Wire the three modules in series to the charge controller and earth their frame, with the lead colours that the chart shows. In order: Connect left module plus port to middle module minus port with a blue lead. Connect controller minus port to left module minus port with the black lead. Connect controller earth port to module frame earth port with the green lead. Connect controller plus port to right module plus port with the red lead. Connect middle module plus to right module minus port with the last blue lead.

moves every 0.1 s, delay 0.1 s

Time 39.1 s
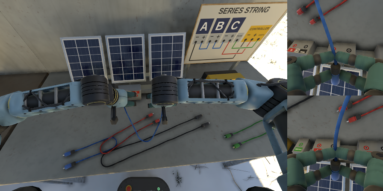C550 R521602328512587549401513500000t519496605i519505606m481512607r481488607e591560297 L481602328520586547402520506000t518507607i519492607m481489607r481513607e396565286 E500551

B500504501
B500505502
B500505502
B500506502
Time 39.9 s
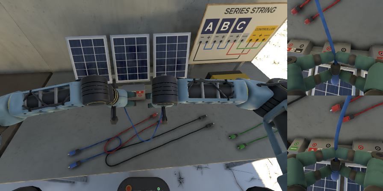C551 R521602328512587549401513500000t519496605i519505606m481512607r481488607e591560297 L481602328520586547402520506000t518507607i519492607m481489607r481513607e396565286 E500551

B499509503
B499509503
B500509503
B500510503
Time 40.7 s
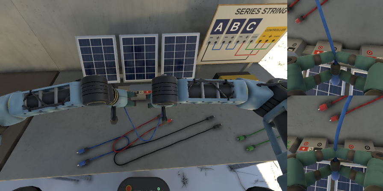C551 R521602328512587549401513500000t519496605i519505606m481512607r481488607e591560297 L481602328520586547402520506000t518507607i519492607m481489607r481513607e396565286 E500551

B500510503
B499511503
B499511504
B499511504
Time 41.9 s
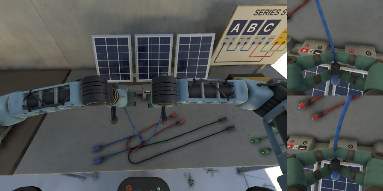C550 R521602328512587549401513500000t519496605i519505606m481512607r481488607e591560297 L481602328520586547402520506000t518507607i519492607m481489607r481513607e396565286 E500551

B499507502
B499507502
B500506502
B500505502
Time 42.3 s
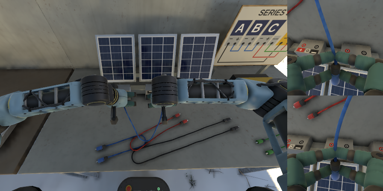C551 R521602328512587549401513500000t519496605i519505606m481512607r481488607e591560297 L481602328520586547402520506000t518507607i519492607m481489607r481513607e396565286 E500551

B500505501
B500505501
B500503501
B499502501
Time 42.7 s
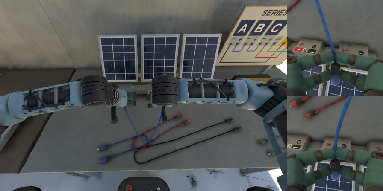C550 R521602328512587549401513500000t519496605i519505606m481512607r481488607e591560297 L481602328520586547402520506000t518507607i519492607m481489607r481513607e396565286 E500551

Li500523474 B499502501
hold
hold
hold
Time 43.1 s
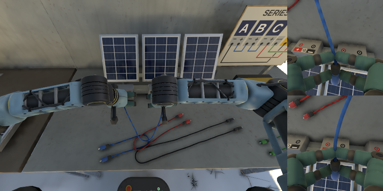C550 R521602328512587549401513500000t519496605i519505606m481512607r481488607e591560297 L481602328520586547402520506000t518507607i519492607m481489607r481513607e396565286 E500551

hold
hold
hold
R499509502497500501500 L500509502495500502500
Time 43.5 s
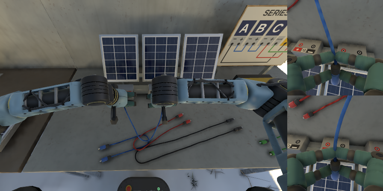C550 R521602328512587549401513500000t519496605i519505606m481512607r481488607e591560297 L481602328520586547402520506000t518507607i519492607m481489607r481513607e396565286 E500551

R497520506492500503500 L499520505489500505500
R495536512486501505500 L499535511481499508500
R493546516483501507500 L498545515476499510500
R493551518482501508500 L498549517474499511500
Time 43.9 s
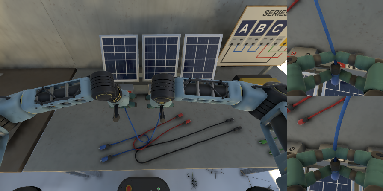C550 R520611331509592538400509500000t519496605i519505606m481512607r481488607e590563297 L481611331514593533401514503000t518507607i519492607m481489607r481513607e399567289 E500551

R493550519483501507500 L498548517476499510500
R495544519486501506500 L499542517481500508500
R496537519491501504500 L499536517487500506500
R498529520495500503500 L499528519493500503500
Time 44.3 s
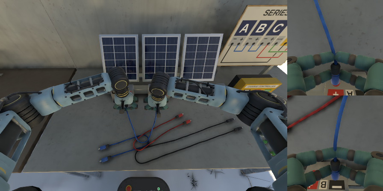C551 R517629337502598518400502500000t519496605i519505606m481512607r481488607e586570296 L480628336502600505400502500000t518507607i519492607m481489607r481513607e411571294 E500551

R499522519 L499521519
R500513513 L499513513
R500505506501500500500
hold
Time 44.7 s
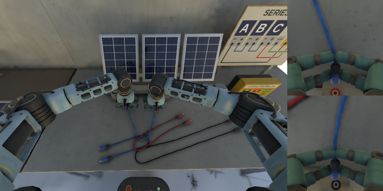C551 R517636343500599515400500500000t519496605i519505606m481512607r481488607e582573296 L479636342500600500400500499000t518507607i519492607m481489607r481513607e418574296 E500551

hold
Lt500484484
hold
hold
R500499505498499500500 L500499506501499501500
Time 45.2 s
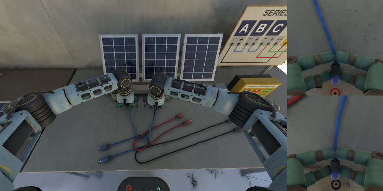C551 R517636344500599516400500500000t519496605i519505606m481512607r481488607e582573296 L479636343500600501400500499000t518506607i519493607m481489607r481513607e418574297 E500551

R500499511495499500500 L500499512
R500499514495499500500 L500499515500498500500t500486486i500521476
R499499513496499501500 L500499514
R499499511 L500499512501499500500
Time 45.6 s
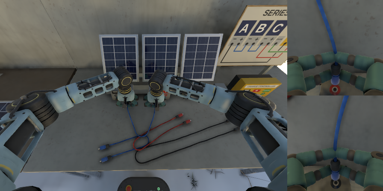C551 R517636347500599511400500499000t519496605i519505606m481512607r481488607e579573298 L479636346500600501400500498000t518505606i519494606m481489607r481513607e420573298 E500551

R500499510 L500499510
R501499509 L500499509i500521477
R500499510 L500499510
R500500513 L500499512500500500500
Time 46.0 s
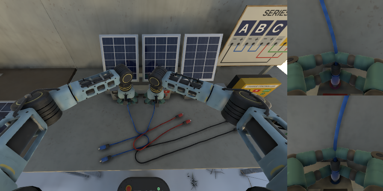C550 R516636351499600509400499499000t519496605i519505606m481512607r481488607e577573299 L479636350500600502400500497000t518505606i519494606m481489607r481513607e423573299 E500551

R500500514 L500500513
R500500513 L500500513
L499500512
Rr500524473
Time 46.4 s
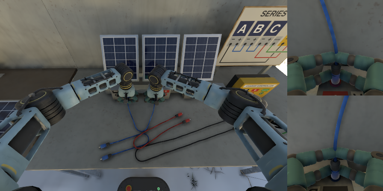C550 R516636355499600510400499499000t519496605i519505606m481512607r481488608e574573302 L479636354500600502400500497000t518505606i519495606m481489607r481513608e425573302 E500551

Lr500475473
hold
L500499508
R500499504 L500499504
R500499500500500500500 L500499500500500500500
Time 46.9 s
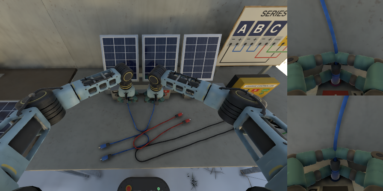C550 R516636355499599510400499499000t519496605i519505606m481512607r481488608e574573302 L479636354500600502400500497000t518505606i519495606m481489607r481513608e425573302 E500551

R500499498e505496500 L500499498
R500499497 L500499497
R500499497500500500500
hold
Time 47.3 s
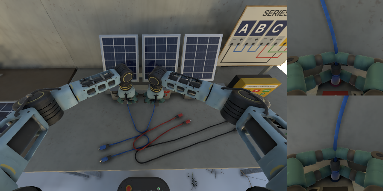C550 R516636352499599510400499499000t519496605i519505606m481512607r481488608e576572299 L479636352500600503400500497000t518505606i519495606m481489607r481513608e423573299 E500551

hold
hold
hold
L500498497
L500498496
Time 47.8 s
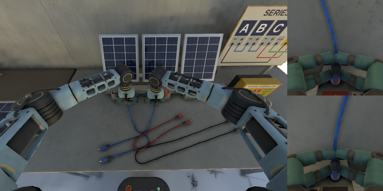C551 R516636351499599510400499499000t519496605i519505606m481512607r481488608e577572298 L479636351500600502400500497000t518505606i519495606m481489607r481513608e423573298 E500551

hold
hold
Li500521476
hold
R500499498 L500498497
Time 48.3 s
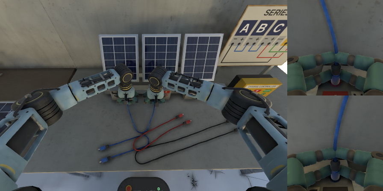C551 R516636351499599510400499499000t519496605i519505606m481512607r481488608e577572298 L479636350500600502400500497000t518505606i519495606m481489607r481513608e423573298 E500551

R500499499t500513488m500476474r500524474 L500498498i500521477
Rt500507493i500486485m500482483r500518483 L500498499t500492492i500514486m500517484r500481482
Rt500493500i500502497m500496495r500504495 Lt500506500i500498498m500502496r500495495
R500499499t500483503i500516502m500509501r500491501 Lt500517503i500484503m500490502r500508501
Rt500482504i500519503m500511502r500489502 Lt500519503i500481503m500488502r500510501
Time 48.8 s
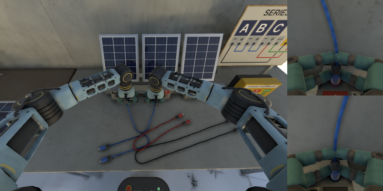C551 R516636352499599510400499499000t519494605i519505606m481513607r481487608e577572298 L479636351499600502400500497000t518506606i519494606m481488607r481514608e423573298 E500551

Rt500487503i500519502m500512502r500488502 Lt500515502i500483503m500488502r500511501
Rt500495501i500510501m500507501r500494501 Lt500505501i500492501m500493501r500506501
Ri500503500m500502500r500498500 L500500499i500498500m500498500r500502500
R500498500i500499500m500499500 L500499499i500501500r500499500
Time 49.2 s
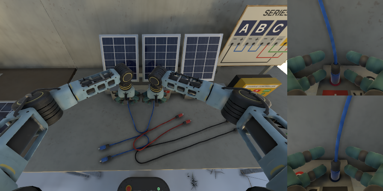C551 R516636352499599510400499499032t519477609i519525609m481524609r481476609e576572299 L479635351500600502400500497033t518525609i519476609m481476609r481524609e423573299 E500551

R500490498 L500490497t500499500m500501500e499492503
R501480495i500499500 L500480495e496489503
R501472490i500499500 L500472490
R501469483 L501469483
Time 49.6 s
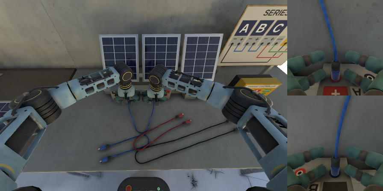C551 R516633351499599510400499499031t519477609i519524609m481523609r481476609e577571299 L479632351500600502400500497031t518523609i519477609m481477609r481523609e422571299 E500551

R502465472500502500500 L502465475502503500500
R503463462500503501500 L503463470504508499500
R507466453500507502500 L506466470509519497500
R511472448499510502500 L510473473513530496500
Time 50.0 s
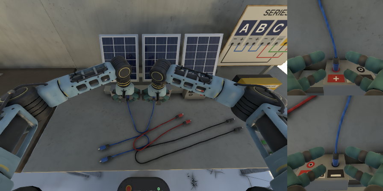C551 R517623345499599511400499500031t519477609i519523609m481523609r481476609e584567298 L480622345500600504400500499030t518523609i519477609m481477609r481523609e416567298 E500551

R513479448499513502500 L512480478518536497500
R513485450498514502500e525498487 L514486482520538499500
R512492451498515502500e522499487 L515492484521539501500
R512498451497515502500 L516498484521538503500
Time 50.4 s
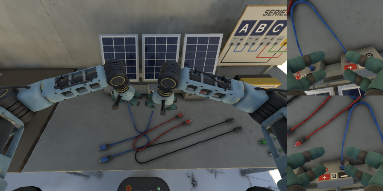C550 R520613327497599512401496512031t519477609i519523609m481523609r481476609e594566294 L483613336508597521406500535030t518523609i519477609m481477609r481523609e408565295 E500551

R511504451496515501500 L516504483522537505500
R509509452495515501500 L517509483523536507500
R507512456495514500500 L517512484522533508500
R506512462495512500500 L516512485520528508500
